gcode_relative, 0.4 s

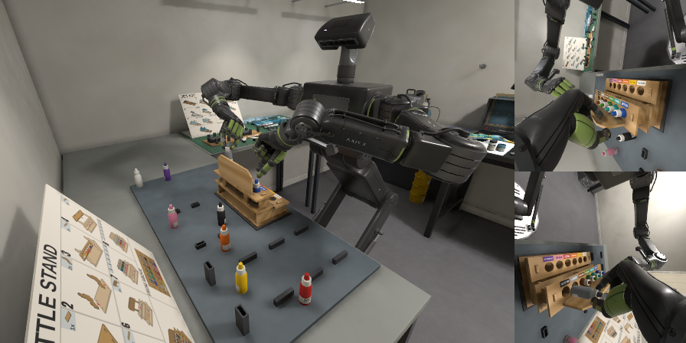R 465 -118 1010, 48 31 -82, -55 83 -1, 6, tips 16 32 124, 16 60 125, 7 45 63, -10 42 56, -22 41 51. L 476 81 993, 46 -32 -83, 55 84 -2, 13, tips 15 -27 124, 15 -67 126, 7 -44 69, -10 -41 61, -22 -40 55. Base. Camera 850 588 1283, -53 -74 -42, -81 59 -1

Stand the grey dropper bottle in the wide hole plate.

T1 G91 G1 X4.8 Y30.3 Z-17.4 A-0.2 B-0.1 C1.0 S0.0
T2 G91 G1 X23.0 Y85.6 Z-9.2 A1.6 B2.5 C5.9 S12.9
T2 M100 (middle) 0.0 -0.1 1.3
T2 M100 (ring) 0.1 -0.1 3.3
T2 M100 (little) 0.2 0.5 0.9
